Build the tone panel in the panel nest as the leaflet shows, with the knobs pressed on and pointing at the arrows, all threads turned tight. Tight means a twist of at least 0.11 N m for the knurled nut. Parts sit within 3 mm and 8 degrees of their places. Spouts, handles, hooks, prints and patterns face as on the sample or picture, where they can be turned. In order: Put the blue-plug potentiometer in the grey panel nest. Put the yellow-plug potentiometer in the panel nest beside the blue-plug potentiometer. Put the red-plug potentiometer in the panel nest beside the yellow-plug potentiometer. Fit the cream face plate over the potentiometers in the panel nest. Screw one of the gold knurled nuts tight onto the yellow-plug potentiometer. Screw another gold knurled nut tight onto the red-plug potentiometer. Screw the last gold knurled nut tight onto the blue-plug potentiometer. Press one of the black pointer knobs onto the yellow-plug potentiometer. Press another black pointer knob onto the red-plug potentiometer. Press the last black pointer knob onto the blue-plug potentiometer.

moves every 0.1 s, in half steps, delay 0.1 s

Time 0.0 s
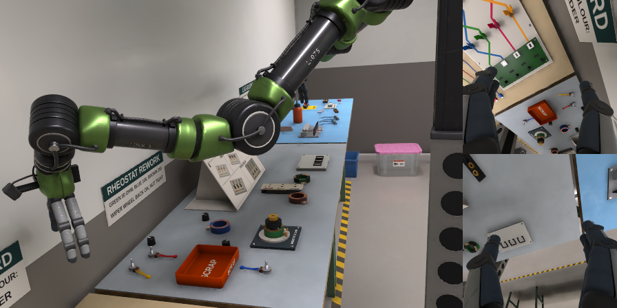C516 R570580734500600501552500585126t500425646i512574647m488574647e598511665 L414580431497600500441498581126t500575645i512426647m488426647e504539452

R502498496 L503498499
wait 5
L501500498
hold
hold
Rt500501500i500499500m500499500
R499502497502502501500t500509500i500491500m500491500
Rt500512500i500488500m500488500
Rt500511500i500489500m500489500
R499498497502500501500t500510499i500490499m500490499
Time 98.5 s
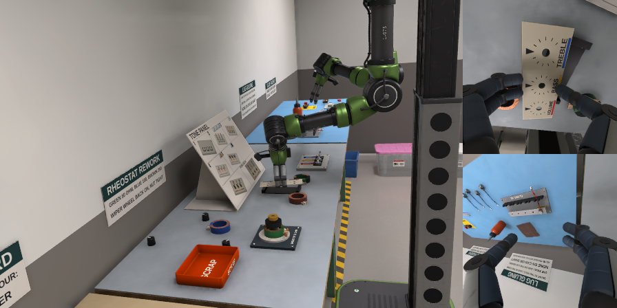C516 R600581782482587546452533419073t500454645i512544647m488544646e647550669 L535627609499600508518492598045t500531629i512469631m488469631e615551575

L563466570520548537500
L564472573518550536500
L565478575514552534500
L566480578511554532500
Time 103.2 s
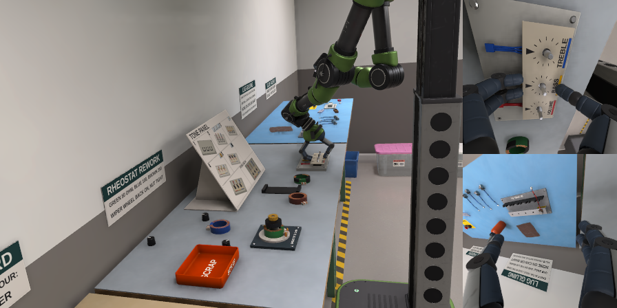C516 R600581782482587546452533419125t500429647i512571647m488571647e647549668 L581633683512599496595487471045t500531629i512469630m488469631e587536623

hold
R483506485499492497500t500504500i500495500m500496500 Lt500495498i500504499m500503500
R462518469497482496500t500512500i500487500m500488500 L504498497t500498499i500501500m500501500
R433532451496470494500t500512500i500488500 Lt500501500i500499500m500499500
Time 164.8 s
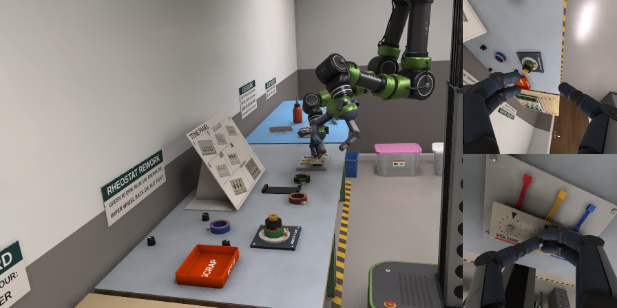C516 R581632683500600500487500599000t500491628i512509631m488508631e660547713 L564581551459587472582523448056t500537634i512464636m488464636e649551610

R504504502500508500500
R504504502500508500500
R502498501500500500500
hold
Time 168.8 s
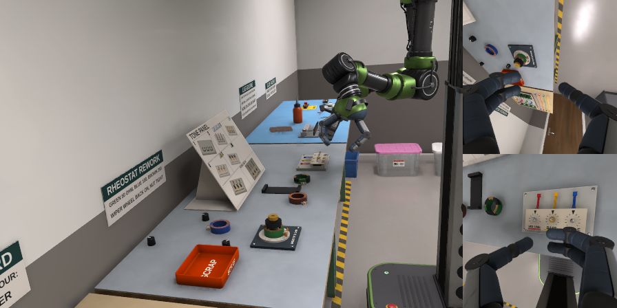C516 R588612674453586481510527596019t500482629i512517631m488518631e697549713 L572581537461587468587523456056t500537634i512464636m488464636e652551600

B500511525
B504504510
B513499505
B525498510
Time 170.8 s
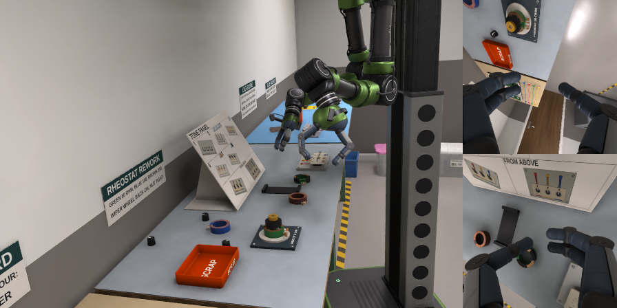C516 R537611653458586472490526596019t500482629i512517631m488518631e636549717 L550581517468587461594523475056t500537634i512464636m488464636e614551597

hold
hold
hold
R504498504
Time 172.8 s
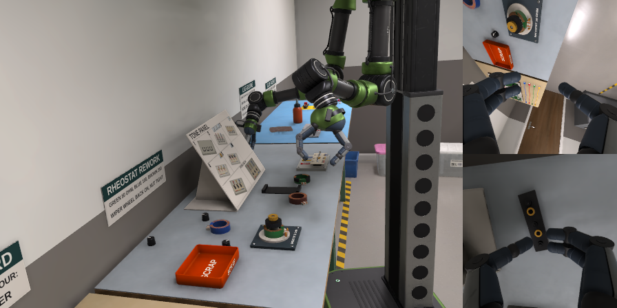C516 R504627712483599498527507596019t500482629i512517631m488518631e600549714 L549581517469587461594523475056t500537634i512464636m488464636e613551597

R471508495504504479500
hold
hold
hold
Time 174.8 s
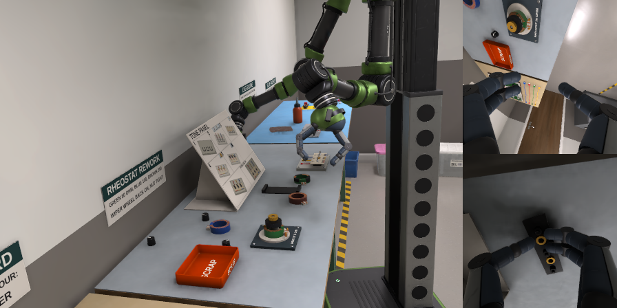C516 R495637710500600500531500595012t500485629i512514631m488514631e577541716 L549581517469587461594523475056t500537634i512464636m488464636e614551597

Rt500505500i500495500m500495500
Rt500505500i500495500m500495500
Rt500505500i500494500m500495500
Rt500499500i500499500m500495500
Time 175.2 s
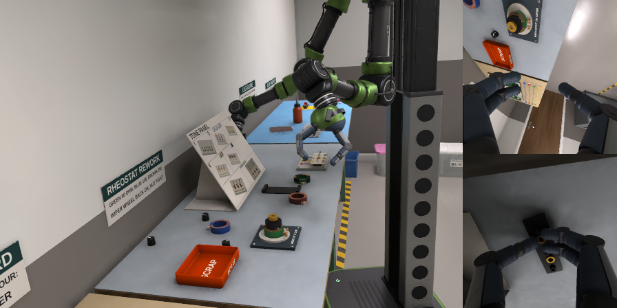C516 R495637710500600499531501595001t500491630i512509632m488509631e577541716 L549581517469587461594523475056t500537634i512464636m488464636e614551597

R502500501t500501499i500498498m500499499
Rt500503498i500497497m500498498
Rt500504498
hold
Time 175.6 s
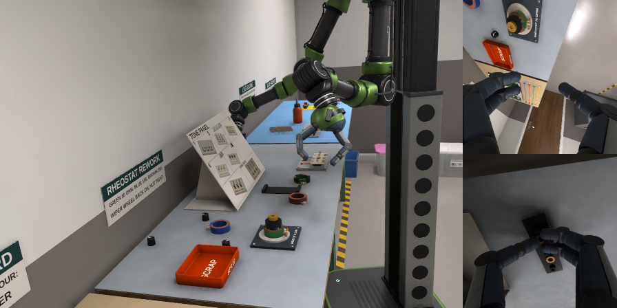C516 R495637710500600499531501595000t500491629i512509631m488508631e577541716 L549581517469587461594523475056t500537634i512464636m488464636e614551597

Ri500496498
hold
hold
Rm500498498
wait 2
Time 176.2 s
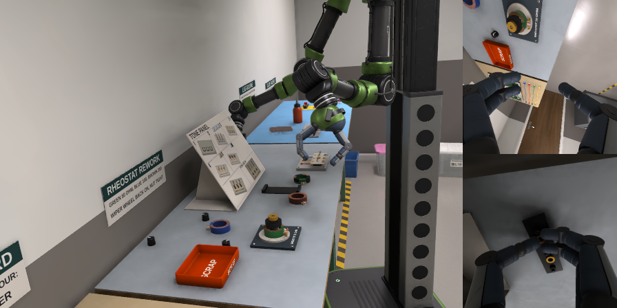C516 R495637710500600499531501595000t500492629i512509631m488508631e577541716 L549581517469587461594523475056t500537634i512464636m488464636e614551597

R502496501t500503498i500495497m500497498
R504480502501496503500
R506462501501488507500
R515454501501470516500t500504498m500498499
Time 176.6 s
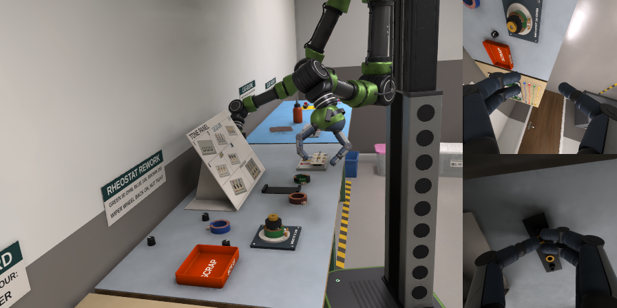C516 R495634710499600500529501596000t500491629i512509631m488507630e579542716 L549581517469587461594523475056t500537634i512464636m488464636e614551597

R523456503502450523500
R529464501505434530500
R530470497509426531500
R532476494512422533500
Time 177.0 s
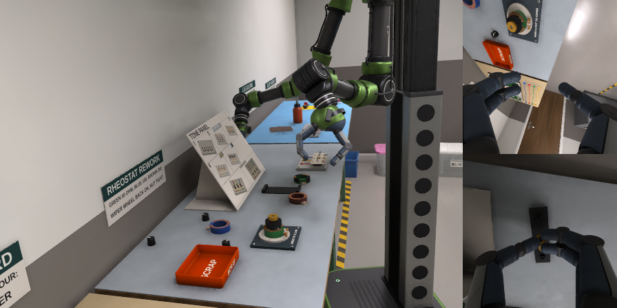C516 R498628710486599499501501600000t500491629i512509631m488507630e586545715 L549581517469587461594523475056t500537634i512464636m488464636e614551597

R534478490516422530500
R537476485520422528500
R537474480523422525500
R539472475527422522500
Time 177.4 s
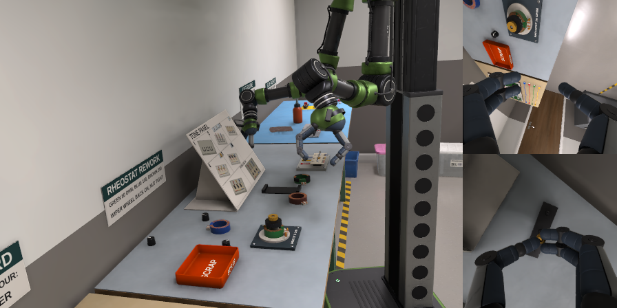C516 R504623708467594497452485587000t500491629i512509631m488507630e598549713 L549581517469587461594523475056t500537634i512464636m488464636e614551597

R541472472529422522500
R542472470531422518500
R542472470533422514500
R540472469534422513500
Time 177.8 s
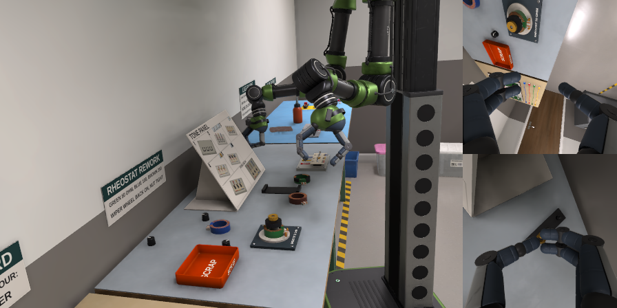C516 R511619703457590496422465552000t500491629i512509631m488507630e607550711 L549581516469587461594523475056t500537634i512464636m488464636e614551597

R540474469535422511500
R538476470534422508500
R537478472535422506500
R535482471535422506500
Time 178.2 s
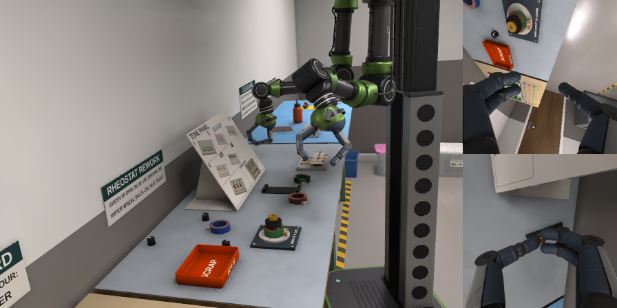C516 R517614698454589494411454504000t500491629i512509631m488507630e613551710 L549581516469587461594523475056t500537634i512464636m488464636e613551597

R531484471535422506500
R528488467536422505500
R523488464536424505500
R519492463535424506500
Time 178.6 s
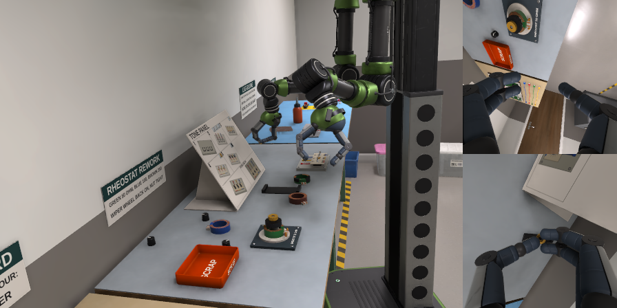C516 R521612693454588491420455460000t500491629i512509631m488507630e617551710 L549581516469587461594523475056t500537634i512464636m488464636e613551597

R514494460532422507500
R513496457532422507500
R512496454534422508500
R512498454533422510500
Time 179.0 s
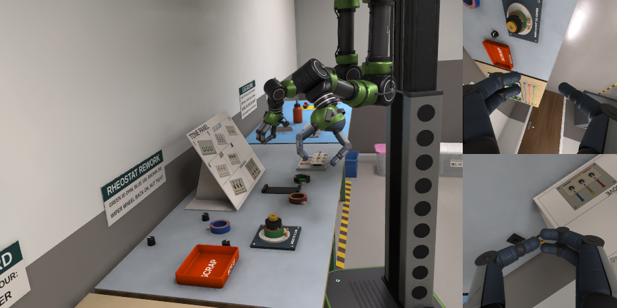C516 R524611686455589488450464421000t500491629i512509631m488507630e619551711 L549581516469587461594523475056t500537634i512464636m488464636e613551597

R509500455533422510500
R511500456532422512500
R511500456531422514500
R513500457530422515500
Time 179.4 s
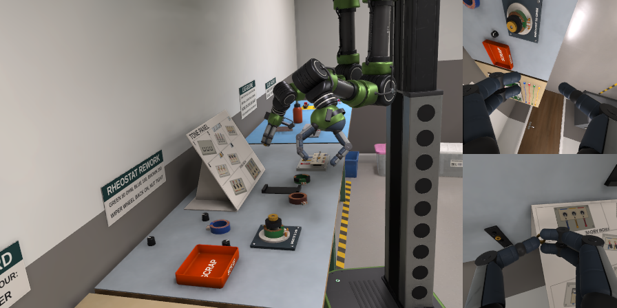C516 R525611678456589485494480402000t500491629i512509631m488507630e622551713 L549581516469587461594523475056t500537634i512464636m488464636e613551597

R514500458529422517500
R514500460529426517500
R514500464525434517500
R510500471520448514500
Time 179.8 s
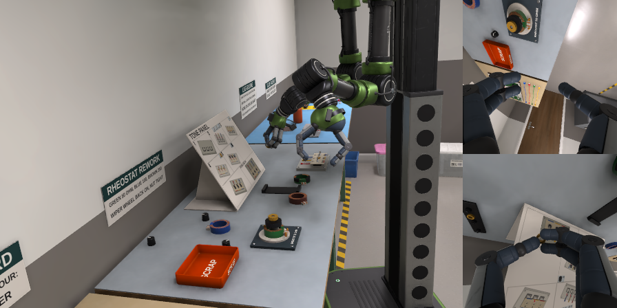C516 R527611670456588481539499408000t500491629i512509631m488507630e626550717 L549581516469587461594523475056t500537634i512464636m488464636e613551597

R507500481514462512500
R505500489508478506500
hold
Ri500496498m500499500
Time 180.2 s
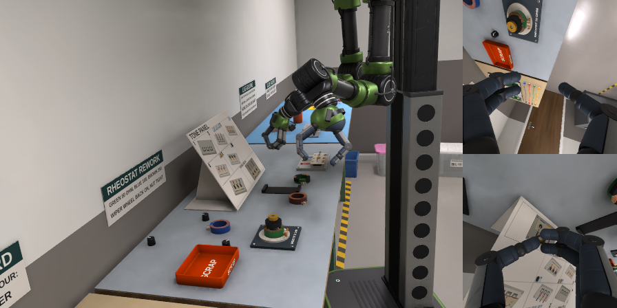C516 R528612667455587478557509419000t500491629i512509631m488507630e628550719 L549581516469587461594523475056t500537634i512464636m488464636e613551597

hold
hold
B497500497
B487501488
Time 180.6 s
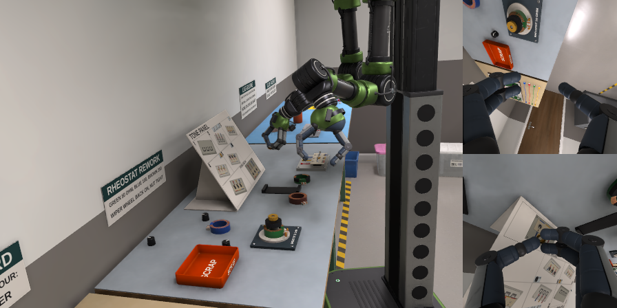C516 R529612667455587478558509419000t500492629i512509631m488508630e629550719 L549581517469587461594523475056t500537634i512464636m488464636e614551597

B472502475
B457504462
B447505452
B440506446
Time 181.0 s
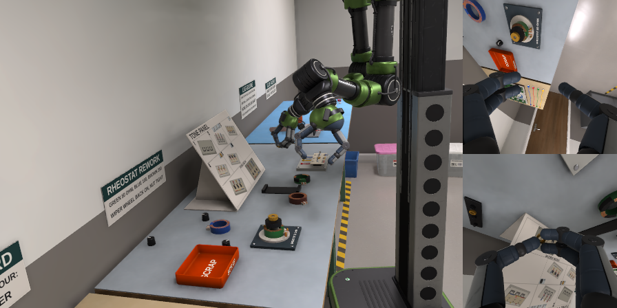C516 R541612674454587482551509414000t500492629i512509631m488508630e643550719 L550582523466587464592522467056t500537634i512464636m488464636e620551598

B438506444
B440506446
B447505451
B457504460
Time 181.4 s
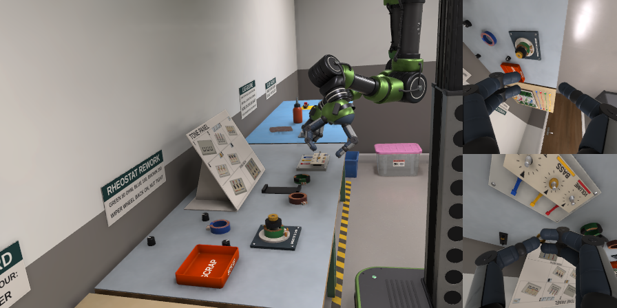C516 R573611685451586489537509407000t500492629i512509631m488508630e678550714 L558581535460587470585523453056t500537634i512464636m488464636e636551598

B471503472
B485501486
hold
hold
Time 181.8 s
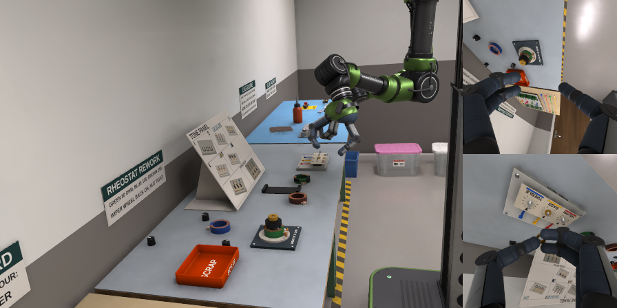C516 R586611688450586493530510405000t500492629i512509631m488508630e696550708 L560581539458587473582523447056t500537634i512464636m488464636e645551597

hold
hold
hold
hold
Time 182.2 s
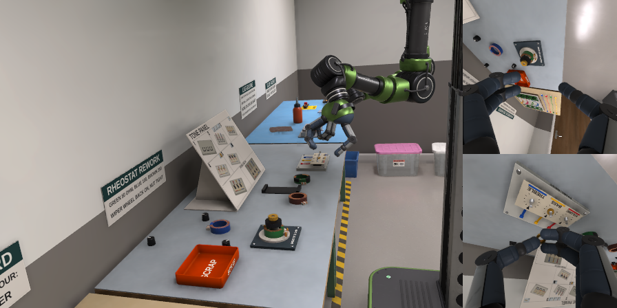C516 R584612689451587493530509405000t500492629i512509631m488508630e696550709 L558582540459587473582523447056t500537634i512464636m488464636e644551597

hold
hold
hold
hold
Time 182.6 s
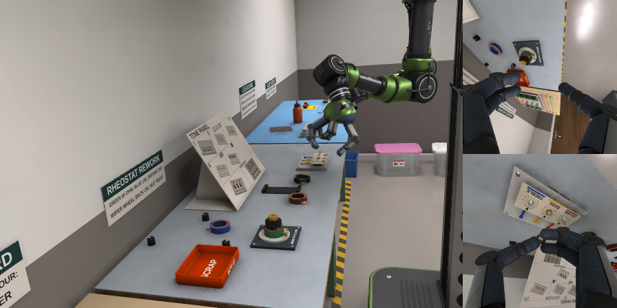C516 R585612689451587493530509405000t500492629i512509631m488508630e696550709 L559581539458587473582523447056t500537634i512464636m488464636e645551597

hold
hold
R501502494505490498500
R499506488513478497500
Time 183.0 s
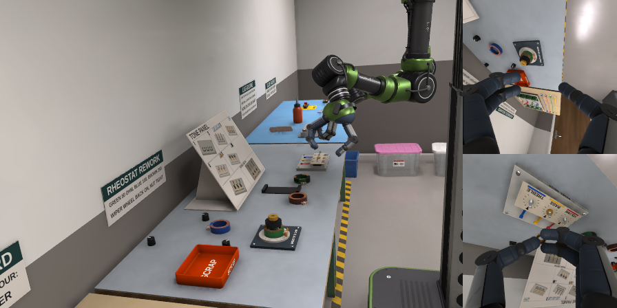C516 R585612689451587493530509405000t500492629i512509631m488508630e696550709 L559581539458587473582523447056t500537634i512464636m488464636e645551597

R494512481521460495500
R489516477526448493500
R488518471531438491500
R485518468531432491500
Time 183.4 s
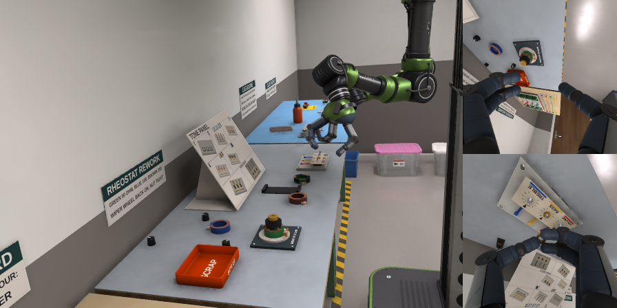C516 R583614685455589493552519417000t500492629i512509631m488508630e695550708 L559581539458587473582523447056t500537634i512464636m488464636e645551597

R486520466530430489500
R485518468530430486500
R485520468528430480500
R483518467526430475500
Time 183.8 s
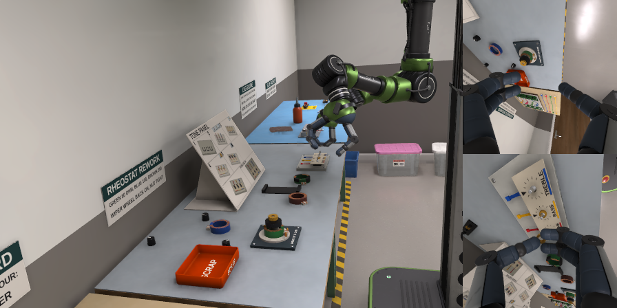C516 R581618680465594493582526449000t500492629i512509631m488508630e693550707 L559581539458587473582523447056t500537634i512464636m488464636e645551597

R482518469523430471500
R481516470521432468500
R482516473516438468500
R485514477513446471500
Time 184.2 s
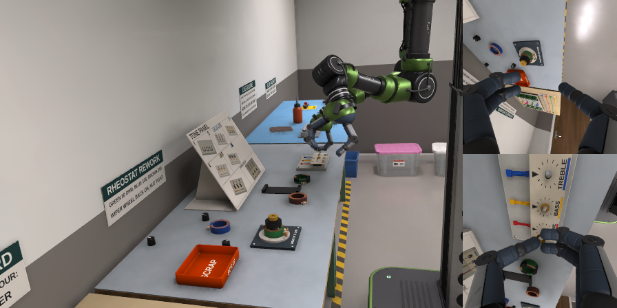C516 R578622673487599497599513493000t500492629i512509631m488508630e682551703 L559581539458587473582523447056t500537634i512464636m488464636e645551597

R489512481509458478500
R495510488506470483500
R497506492503484490500
R501502498
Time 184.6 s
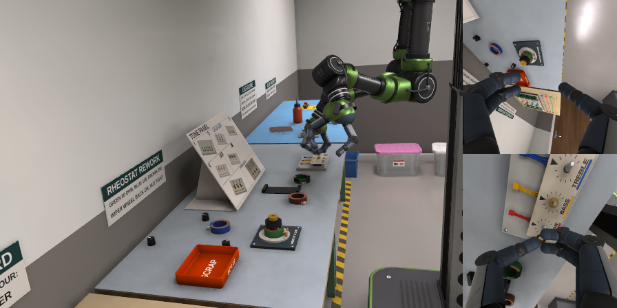C516 R576624671498600500599502513000t500492629i512509631m488508630e675551701 L559581539458587473582523447056t500537634i512464636m488464636e645551597

hold
hold
hold
R507508504500498500500
R509518505500496500500
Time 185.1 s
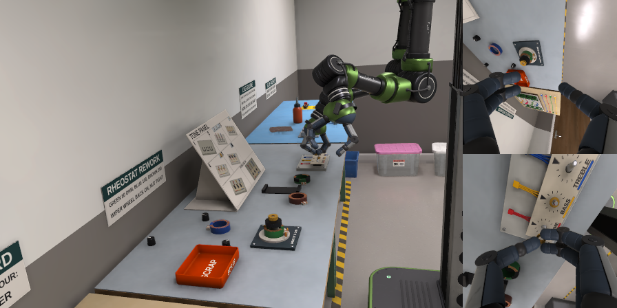C516 R576624671500600500599500515000t500492629i512509631m488508630e674550700 L559581539458587473582523447056t500537634i512464636m488464636e645551597

R512528504
R508530502
R504526502500498500500
R504524502m500498499
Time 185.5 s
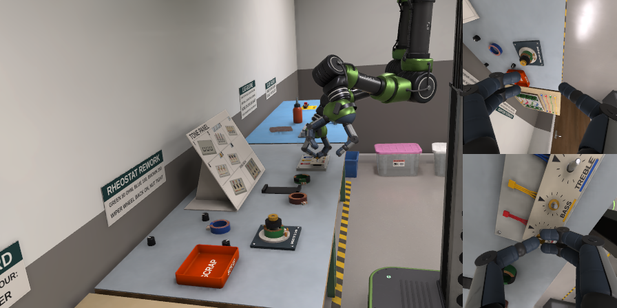C516 R577628671499600500599500516000t500491629i512509630m488508630e674550700 L559581539458587473582523447056t500537634i512464636m488464636e645551597

R502520501
hold
hold
hold
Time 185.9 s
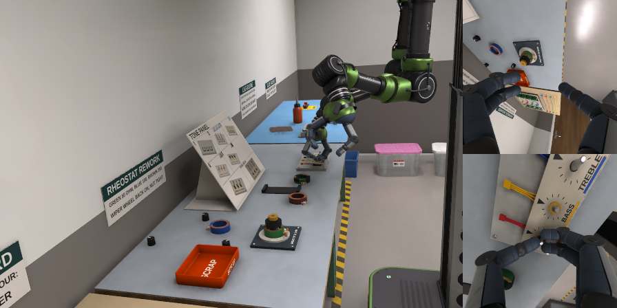C516 R577631672500600500599500517000t500492628i512510631m488509631e673550700 L559581539458587473582523447056t500537634i512464636m488464636e645551597

hold
R502500496
R502500496500518500500
R501500498500550500500
R501500498498580499500
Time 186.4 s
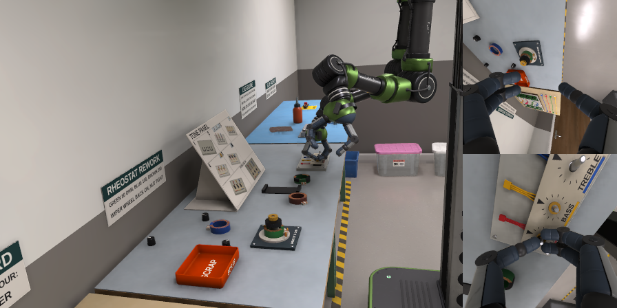C516 R577631672500600500599500515000t500492628i512510631m488509631e673550700 L559581539458587473582523447056t500537634i512464636m488464636e645551597

R501500498500606500500
R501500498500626500500
R501500498502640501500
R501500498501646503500
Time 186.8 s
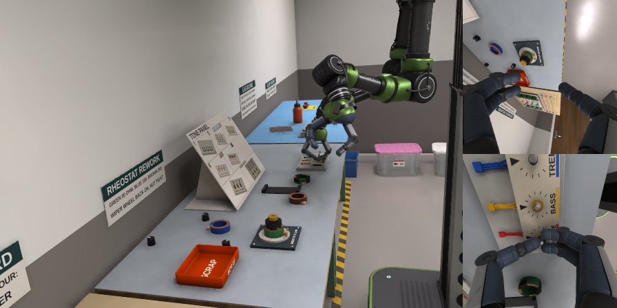C516 R577631672501600500592498462000t500492628i512509631m488508631e669550697 L559581539458587473582523447056t500537634i512464636m488464636e645551597

R501500498504648502500
R501500498502648501500
R500500496503648499500
R500500496503648499500
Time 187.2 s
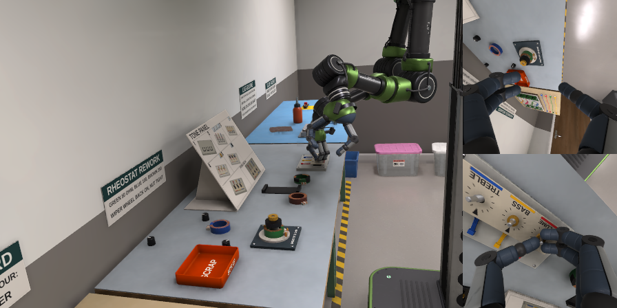C516 R578631672500600499521499402000t500491628i512509631m488508630e653545689 L559581539458587473582523447056t500537634i512464636m488464636e645551597

R500500496501648498500
R500500496501648498500
R500500496500648500500
R500500496501648498500
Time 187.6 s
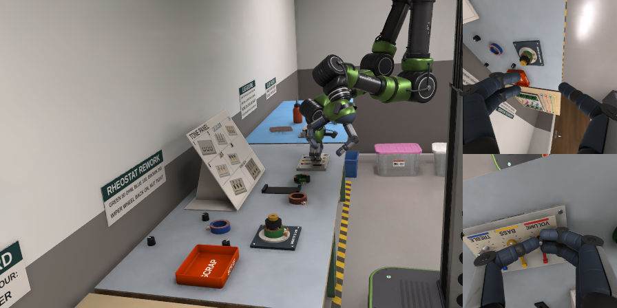C516 R578631672500600499440499420000t500491628i512508631m488507630e640539687 L559581539458587473582523447056t500537634i512464636m488464636e645551597

R500500496501648498500
R500500496499648497500
R498500495500648500500
R498500495500648500500
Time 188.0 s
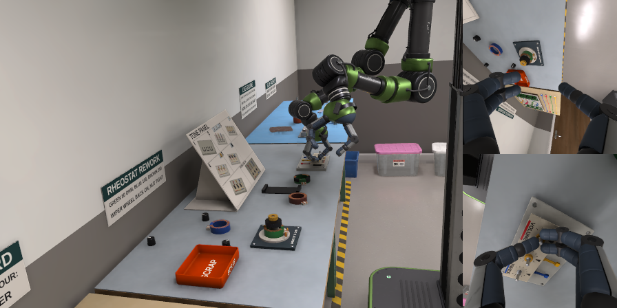C516 R578631672500600500401500484000t500491628i512508631m488508630e635537690 L559581539458587473582523447056t500537634i512464636m488464636e645551597

R500502496498648499500
R498502495497648501500
R498502495497648501500
R497502496499648502500
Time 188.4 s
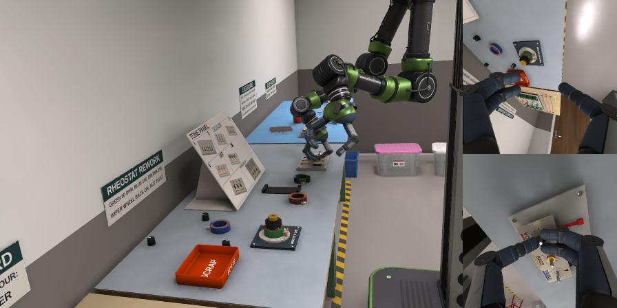C516 R578631671500600501423500564000t500491628i512509631m488508630e643541696 L559581539458587473582523447056t500537634i512464636m488464636e645551597

R497502496499650502500
R497500496499650502500
R497500496497648501500
R498500499497644501500
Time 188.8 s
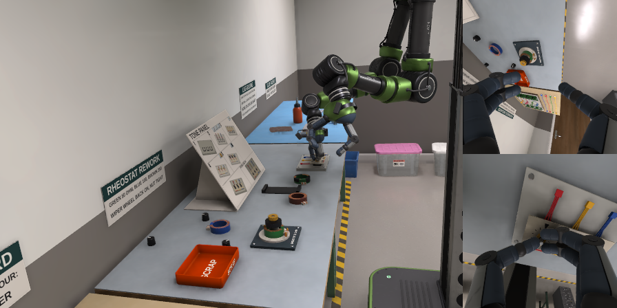C516 R577631671501600501511498599000t500492628i512510631m488509630e662548700 L559581539458587473582523447056t500537634i512464636m488464636e645551597

R499500497499636502500
R499500497498622504500
R499500497500610504500
R499500497498582504500
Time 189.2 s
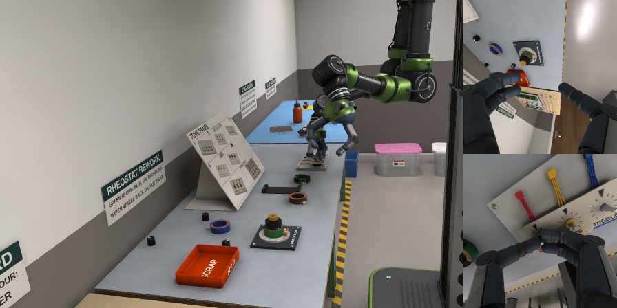C516 R577631671502600501572498569000t500492628i512510631m488509631e670550700 L559581539458587473582523447056t500537634i512464636m488464636e645551597

R499500497498550504500
hold
R500500496
hold
